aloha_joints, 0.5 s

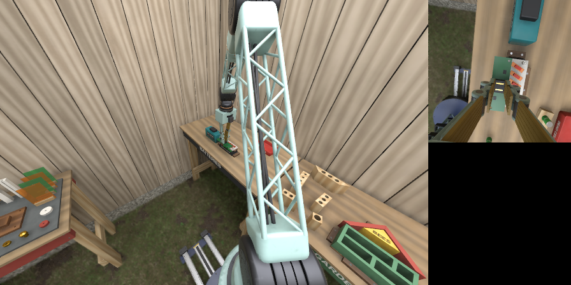R joints 33 39 102 0 38 -33, 680 -425 119, 0 0 -100, -1 -100 0, 23. Torso joints 156. Base. Camera 49 157 740, 63 -48 -60, -61 -79 0
[0.577, 0.689, 1.780, -0.005, 0.670, -0.568, 0.13, 0.156, 0.000, 0.000, 0.000]

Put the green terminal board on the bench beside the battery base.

[0.523, 0.734, 1.862, 0.001, 0.547, -0.518, 0.00, 0.156, 0.000, 0.000, 0.000]
